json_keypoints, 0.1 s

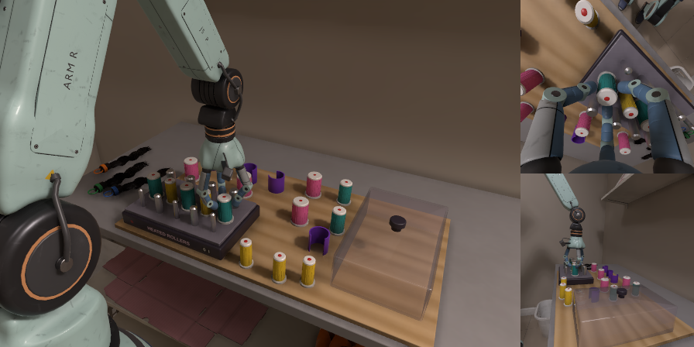R 376 -54 113, 0 0 -100, -2 100 0, 36, tips 0 -26 146, 22 13 147, -23 13 146. Base. Camera -234 -344 578, 81 27 -51, 32 -95 0
{"arm": {"points": [376.2, -54.0, 232.9, 376.7, -82.0, 112.9, 375.8, -26.1, 112.9], "thumb": [0.0, -25.9, 146.4], "index": [22.4, 13.3, 146.5], "middle": [-22.5, 13.0, 146.2]}, "base": [0.0, 0.0, 0.000]}

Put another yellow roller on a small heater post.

{"arm": {"points": [371.9, -59.1, 254.3, 372.4, -87.4, 134.3, 371.5, -30.8, 134.3], "index": [23.3, 13.2, 146.4], "middle": [-22.8, 13.0, 146.1]}, "base": [-0.1, -0.2, 0.000]}
